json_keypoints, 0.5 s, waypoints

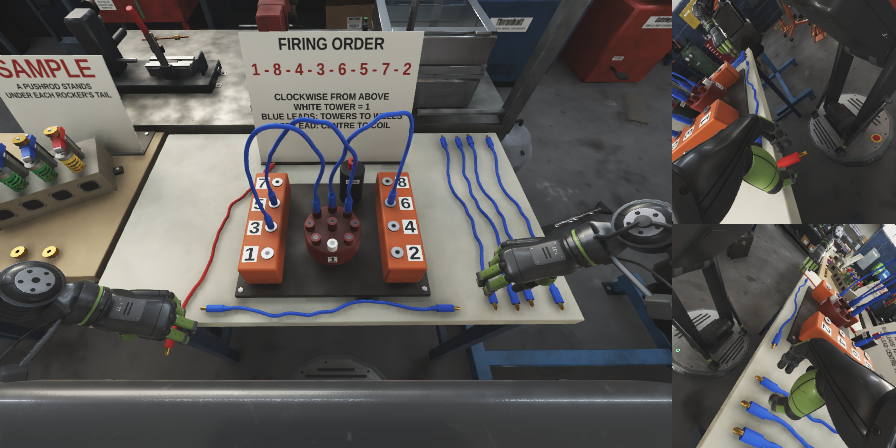R 279 -320 911, 1 -1 -100, 0 100 -1, 40, tips 15 19 124, 24 74 125, 6 74 125, -10 40 66, -21 39 59. L 198 309 871, -3 -1 -100, -2 100 -1, 30, tips 15 -24 124, 24 -69 125, 6 -69 125, -10 -41 63, -22 -40 58. Base. Head 0 57. Camera 90 0 1429, 54 0 -84, 0 -100 0
{"right": {"points": [277.8, -319.3, 1031.2, 278.5, -350.4, 911.5, 278.7, -290.0, 911.0], "thumb": [15.0, 19.0, 124.2], "index": [23.8, 74.2, 125.5], "middle": [6.2, 74.5, 125.2], "ring": [-9.8, 40.0, 65.9], "little": [-20.9, 39.2, 59.4]}, "left": {"points": [201.9, 309.7, 991.1, 197.3, 334.1, 871.0, 198.5, 283.7, 871.3], "thumb": [14.8, -23.8, 124.0], "index": [24.1, -68.9, 125.3], "middle": [5.9, -69.5, 125.2], "ring": [-9.9, -40.6, 63.4], "little": [-21.8, -39.6, 57.8]}, "base": [0.0, 0.0, 0.000], "head": [0.000, 0.999]}

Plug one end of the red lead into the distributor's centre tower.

{"right": {"points": [278.1, -319.4, 1031.2, 278.6, -350.4, 911.4, 278.8, -290.0, 911.0], "thumb": [15.0, 19.3, 124.0], "index": [23.9, 74.9, 125.1], "middle": [6.2, 74.4, 125.2], "ring": [-9.9, 39.9, 65.9], "little": [-20.6, 39.2, 59.4]}, "left": {"points": [205.6, 312.4, 988.2, 201.5, 331.2, 868.2, 197.3, 293.1, 868.5], "thumb": [14.9, -29.4, 124.0], "index": [24.1, -60.6, 125.3], "middle": [5.9, -61.0, 125.3], "ring": [-9.9, -40.6, 66.4], "little": [-20.8, -38.6, 59.8]}, "base": [0.2, 0.1, 0.000]}
